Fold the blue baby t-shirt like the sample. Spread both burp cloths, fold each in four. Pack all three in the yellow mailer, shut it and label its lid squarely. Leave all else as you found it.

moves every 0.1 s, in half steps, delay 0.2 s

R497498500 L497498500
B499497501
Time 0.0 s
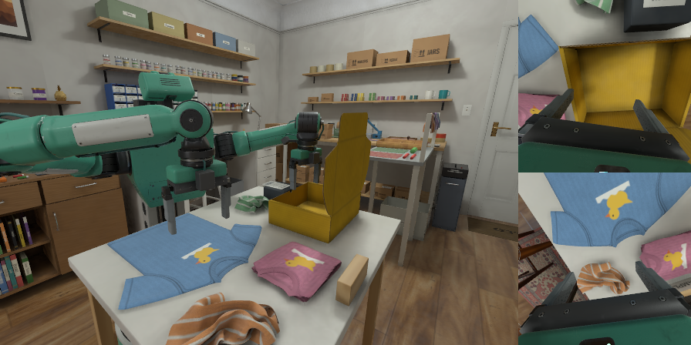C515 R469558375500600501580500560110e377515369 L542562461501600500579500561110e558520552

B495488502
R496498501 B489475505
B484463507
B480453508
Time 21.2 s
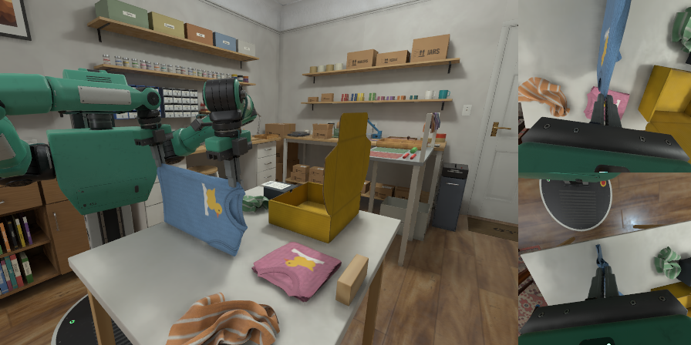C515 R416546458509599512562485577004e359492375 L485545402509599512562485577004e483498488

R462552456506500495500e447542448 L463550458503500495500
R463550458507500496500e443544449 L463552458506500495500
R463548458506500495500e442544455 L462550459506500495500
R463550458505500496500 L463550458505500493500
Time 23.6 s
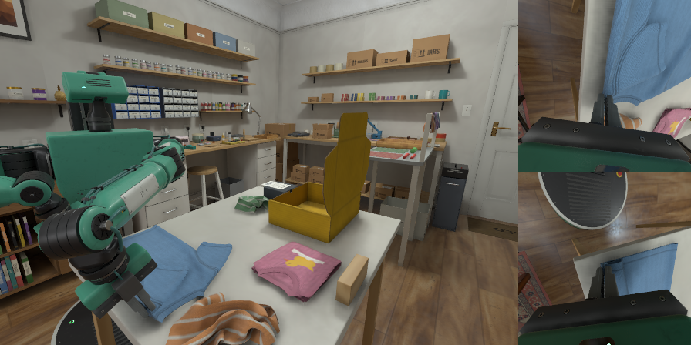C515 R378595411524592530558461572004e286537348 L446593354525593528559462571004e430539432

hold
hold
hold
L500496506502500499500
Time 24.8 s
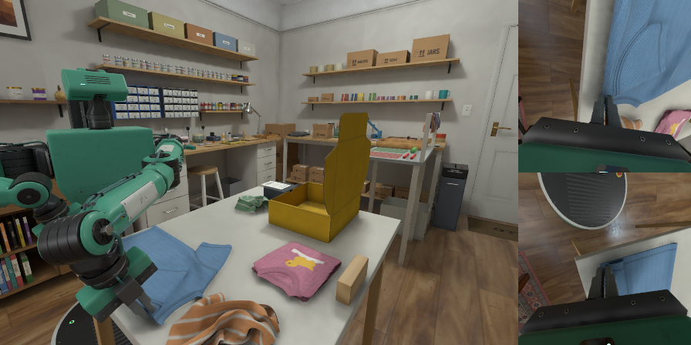C515 R378595411524592530558461572004e286536348 L446594355525592530558461572004e428542432

hold
hold
R501500502500500500512 L500498506500500500512
hold
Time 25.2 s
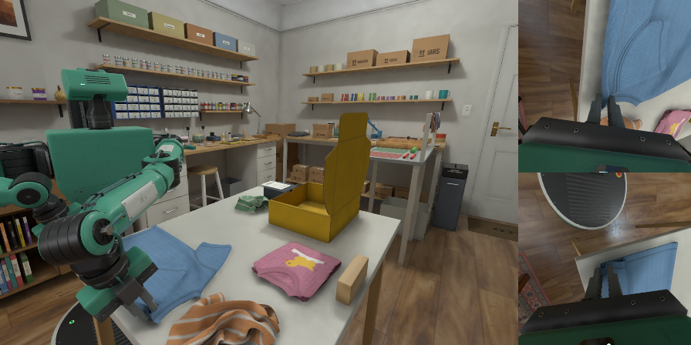C515 R378595411524592530558461572012e286536348 L447594355525592530558461572012e428542432

R500498503
hold
hold
hold
R500496503497500503500 L498496504497500503500
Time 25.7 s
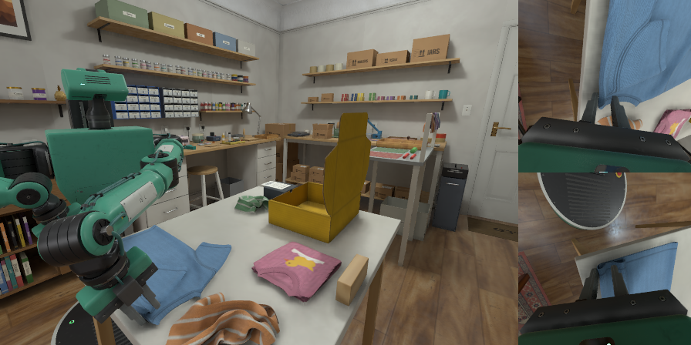C515 R378595411524592531558461572024e286536348 L447594355525592530558461572024e427542432

R498490501491500505500 L498490504492500507503
R500480500487500509503 L498480504488500510500
R500470500486500512500 L500470503486500512500
R498464501486500512500 L497462503486500512500
R497464500488500510500 L496460501486498512500
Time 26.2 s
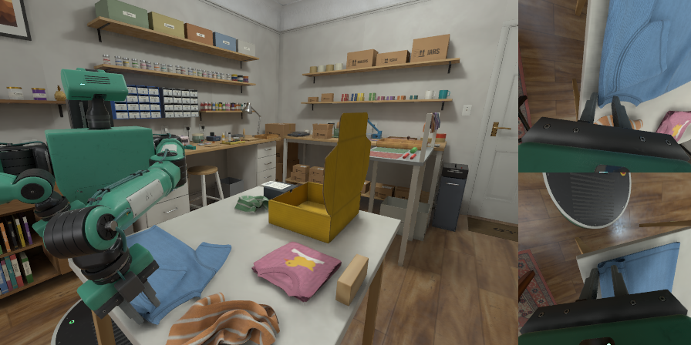C515 R378593411521594526559467574027e289534347 L446593354521594526559467573027e435541434

R497466500488500510503 L497466503486500512503
R497472500485500510500 L498474501488500510500
R501480504487500509500 L501480504489500509500
R505488509492500507500 L502486511492500507500
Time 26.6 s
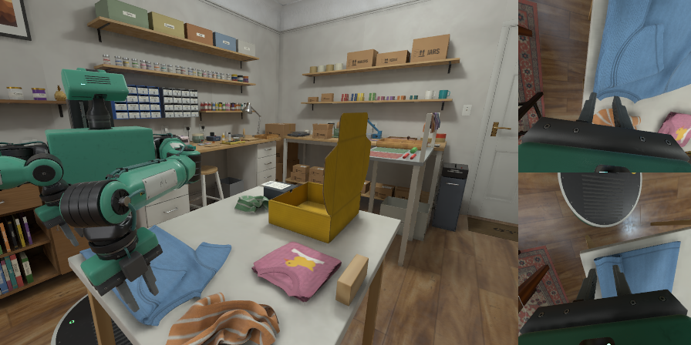C515 R377586410513598517561478576030e296527347 L446585354513598516562479576030e445538438

R512492514495500504500 L507492520495500504500
R518494521495500504500 L511496531497500503500
R525496529e556482504 L515496542497500503500
R531496536497500503500 L522496553495500504500
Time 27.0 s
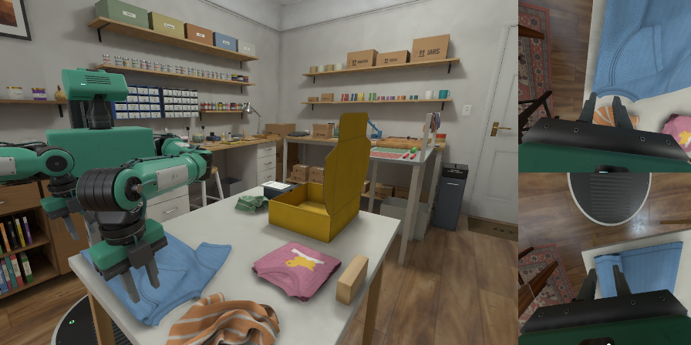C515 R379583411509599510562486577030e303522347 L446582356509599511562486577030e452539442

R535496541497500503500 L526494560
R538496544495500504500 L527494564497500503500e564506556
R541496547 L526496570497500503500
R543496550496500501500 L530496574498498504500e563498567
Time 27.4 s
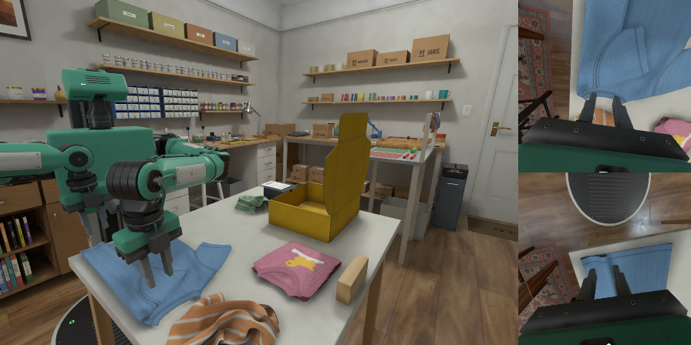C515 R384583417507599508562489578030e317519348 L450582364507599508563489577030e466541451

R545496551496500501500 L533496577498498504500e562490571
R543496550497500503500 L534494579498500504500e557492572
R542498548497500503500 L531496579497500503500e551502575
R539498545496500501500 L532496576497500503500
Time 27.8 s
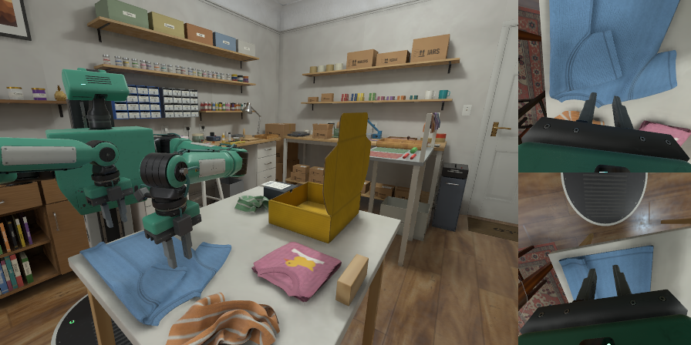C515 R393582426504600505562493578030e335515353 L456581378505600506562492578030e480540466

R537498542496500501500 L530496572498500504500
R533498538497500503500e556490531 L528496569498500504500
R526498530497500503503e545490527 L525498563497500503503
R518498524497500503500e534490524 L523498554
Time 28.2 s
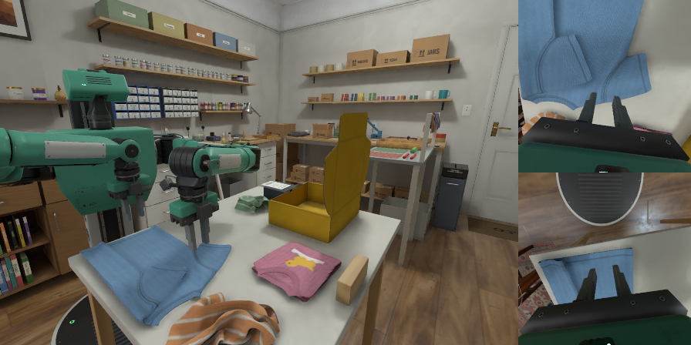C515 R403582437502600502563497578030e351513360 L464581396503600503563496578030e490541482

R513502518e524500516 L518498545500500503500
R508506512 L515496535498500504500
R505514509 L512502526
R504522507 L509512519
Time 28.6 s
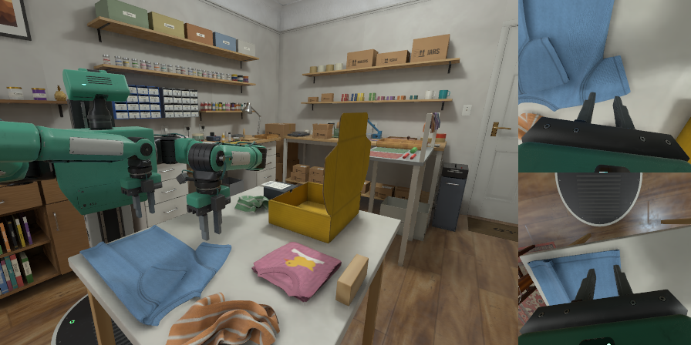C515 R408582442500600500563500578033e359511365 L469581408501600501563499578033e496543494

R504528507 L506522516
R502530506 L503532513
R501528504 L505536512
R501522504 L502532509
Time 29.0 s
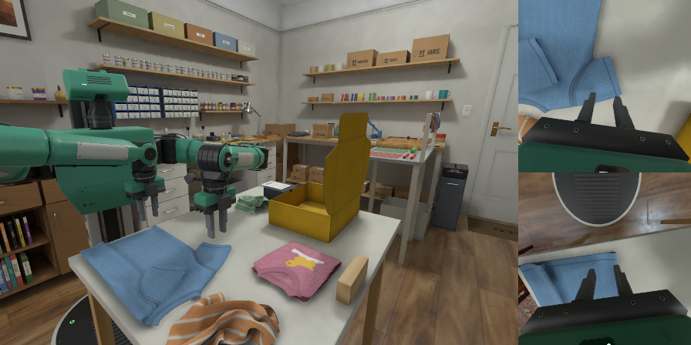C515 R409586444500600501563500578033e362513366 L472583412500600500563500578033e497545500

R500514503 L500522506
R498506501 L498510504
hold
R497498500497500500500
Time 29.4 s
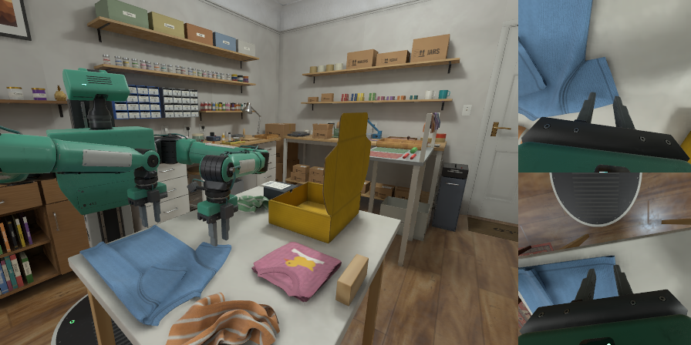C515 R410592445500600501563500578033e364516367 L473590414500600500563500578033e498548503

hold
R498498501500500500500
R498502501502500499497 L499500498500500500497
R497506503 L503504497500500500497
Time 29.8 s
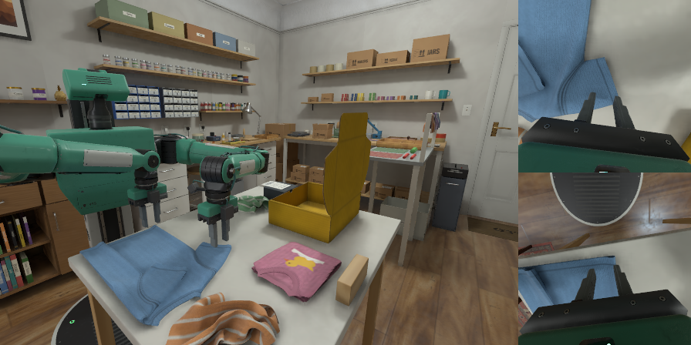C515 R410592445500600499563500578033e365516367 L473591414500600500563500578033e498548503

R497508503500500500500 L507508499
R497510503 L508512501
R497512503500500500497 L508514501
R497514503 L507514499
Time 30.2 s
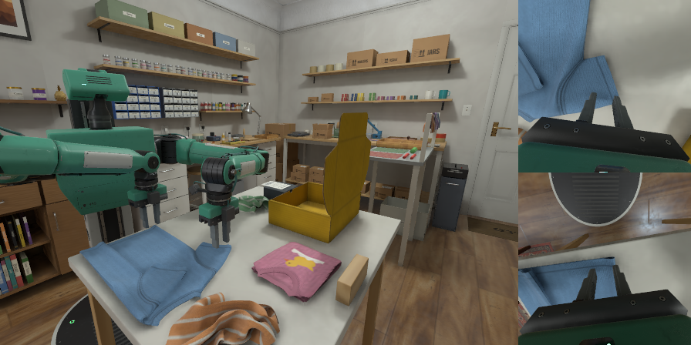C515 R410593445500600500563500578030e365517367 L474592414500600500563500578030e498549503

R498514501 L504512499
R497512500 L500510500
R497512500 L497510500
R497510500 L497508500
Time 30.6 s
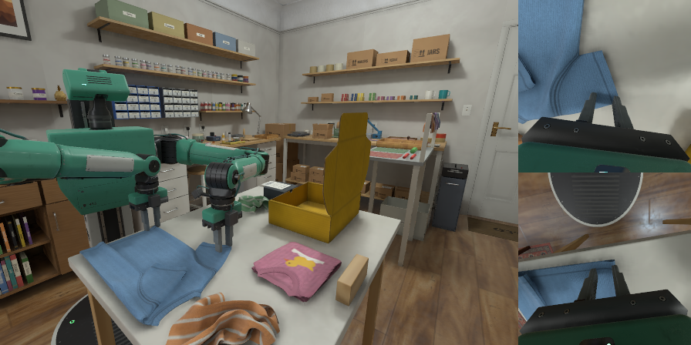C515 R410596446500600500563500578027e366519367 L476595414500600500563500578030e498550503

R498506501 L497506500499500498497
L498502501499500498496
L498502501500500500500
hold
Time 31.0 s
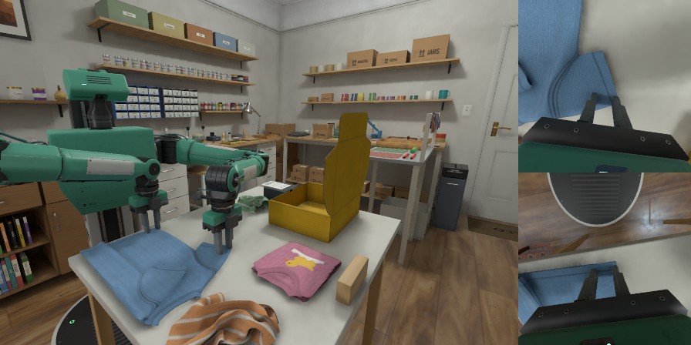C515 R410598446500600500563500578027e366520367 L476597414500600500563500578027e498551504

hold
hold
hold
R496502498500500500492 L496502498500500500494
R495502497500500500490 L495502497500500500490
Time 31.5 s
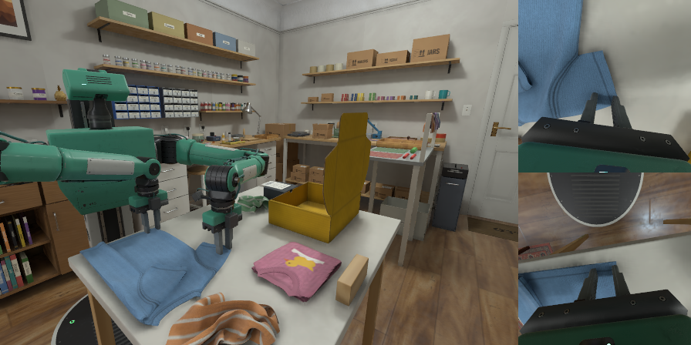C515 R410598446500600500563500578027e366520367 L476597414500600500563500578026e498551504

R493502495500500500493 L495502497500500500491
R493502495500500500491 L493502495500500500492
R493502495 L493502495
R495502494500500500495 L493502495500500500495
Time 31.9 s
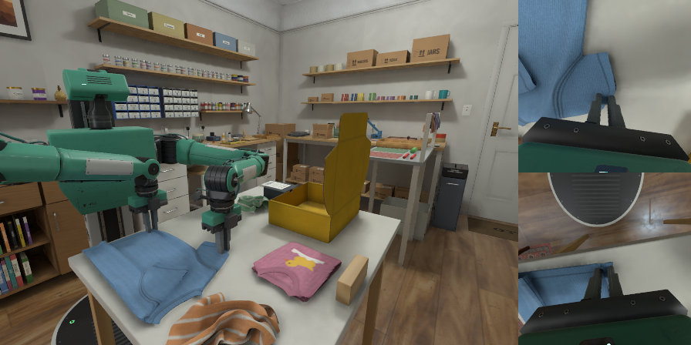C515 R409598445500600500563500578007e366520367 L475597413500600500563500578007e498551503

R495502494 L493502495
R493502495 L493502495
R493502495 Le498498491
hold
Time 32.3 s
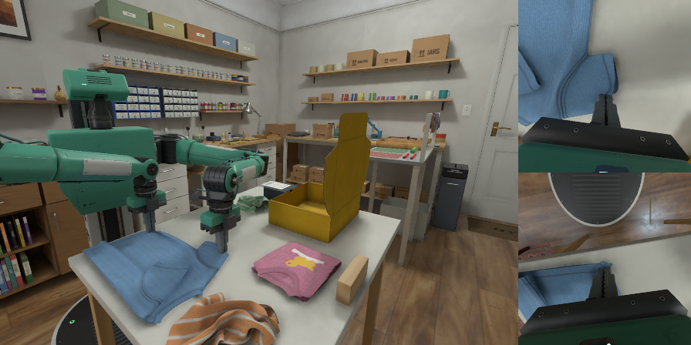C515 R409598444500600500563500578002e365520366 L475597412500600500563500578002e497551502

hold
hold
R496498498502500499500 L493492495503500497500
R496492498505500496500 L491480492505500496500
R496486495506500495500 L488468489506500495500
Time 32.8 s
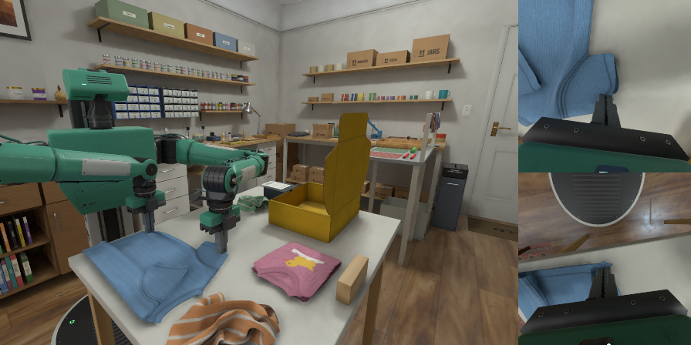C515 R408598444500600500563500578002e364520366 L475597412500600500563500578002e497551502

R495482497506500495500 L488460489506500495500
R496480498506500495500 L488456489506500495500
R496480498508500493500 L488454486506500495500e491464468
R495480497508500493500 L487456485506502495500e490456467
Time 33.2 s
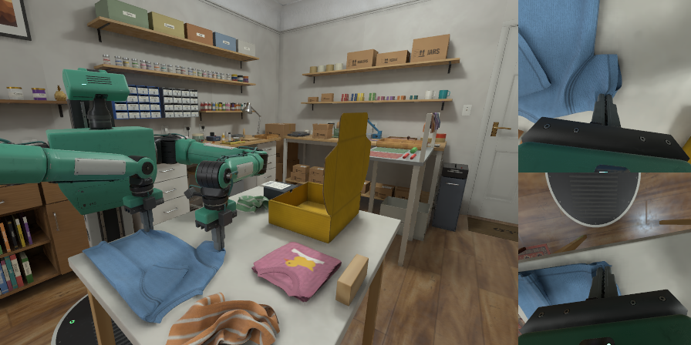C515 R408596443503600504563495578002e361520363 L473592410503600504562495578002e496548497

R493480495506500495500e482502492 L487456485508500493500e487446466
R493482495506500495500e475496487 L484460485508500493500e481442466
R493486495506500495500 L484466482506500495500e481444463
R493488495509500492500 L482470479508500493500e477460459
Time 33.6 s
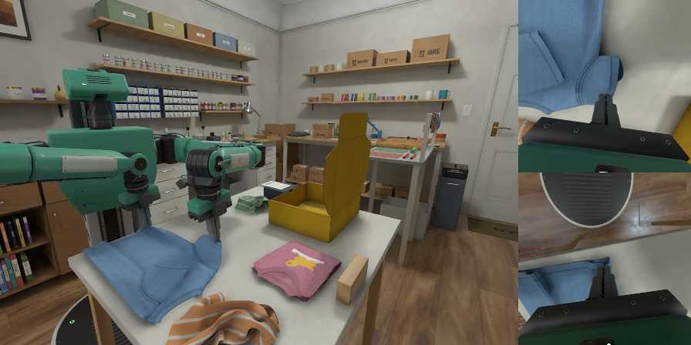C515 R407592442507599509562489577002e356520360 L471582407507599509562489577002e494539490

R492488494512500490500 L479472476509500492500e472458453
R489490491514500488500 L475476474511500491500e467452449
R491488489514500488500 L474474470511500491500e461446449
R489490491513500491500 L471478467511500491500e454450444
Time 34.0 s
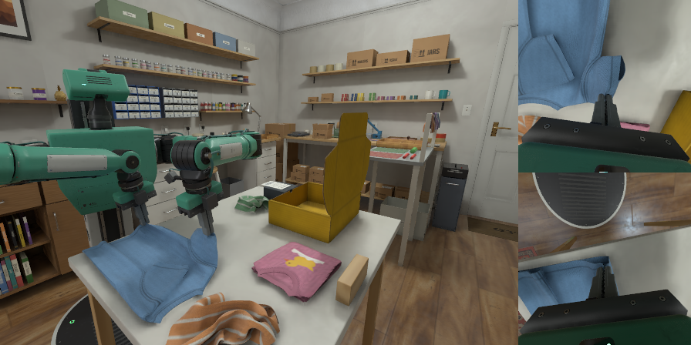C515 R406590441511598514562482577002e349521357 L468577403511598514562483577002e490528483

R489492491513500491500 L470480465511500491500e449454441
R489494491514500488500 L471484467509502492500e448456447
R489496491514500488500 L471490467509502492500e446464447
R489498491512500490500 L472498468509500492500e446476447
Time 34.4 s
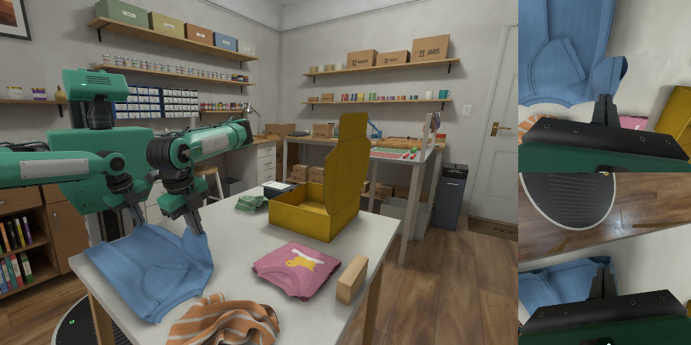C515 R404587439520595524560469574002e338525352 L461572395518596523560471575002e480517471

R492500491511500491500 L472504468506500492500e450490448
R492502491512500492500 L474512470506500492500e455506451
R492504494512500492500 L474518470508500493500e455518451
R492504494511500491500 L475522471508500493500
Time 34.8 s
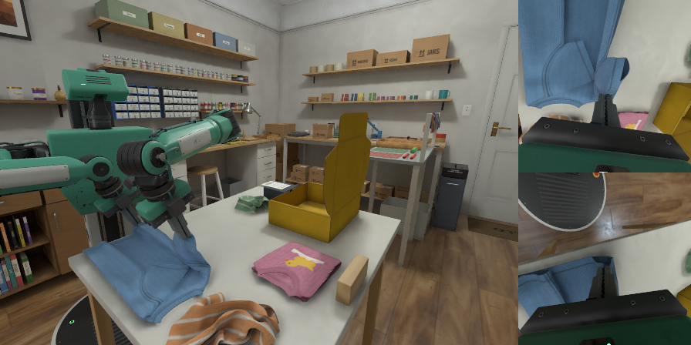C515 R402587436527590533557457570002e328530348 L455571388523593529558463572002e470511461

R492506494509500492500 L475524471508500493500
R495506494509500492500 L476526476508500493500
R496506495511500491500 L482524479508500493500
R496506495509500492500 L484524482
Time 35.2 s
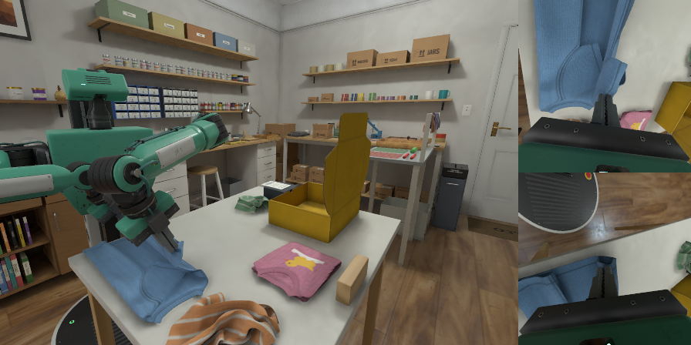C515 R400588434532586540554449567002e319535346 L450576381527590534556456570002e460515451

R496508498508500493500 L483526483502502496500
R497508500508498493500 L485528486502502496500
R497508500509500495500 L485530486503500497500
R497508497509500495500 L488530486
